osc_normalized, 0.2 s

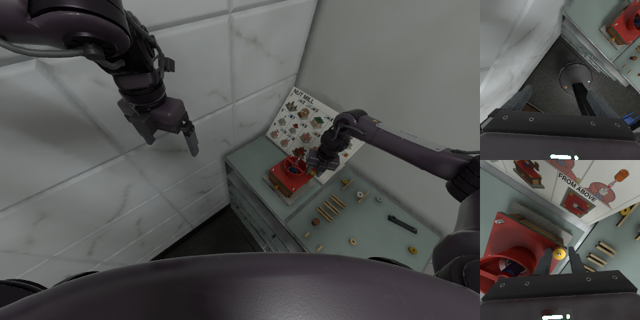R 486 -339 119, 0 0 -100, -33 -94 0, 33. L 394 148 441, 0 0 -100, -34 -94 0, 110. Base. Camera 128 -5 744, 57 -2 -82, -4 -100 0

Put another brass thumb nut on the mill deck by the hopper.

[0.000, 0.000, 0.000, 0.000, 0.004, 0.002, 0.40, 0.000, 0.000, 0.000, 0.000, 0.000, 0.000, -1.00, 0.000, 0.000, 0.000]
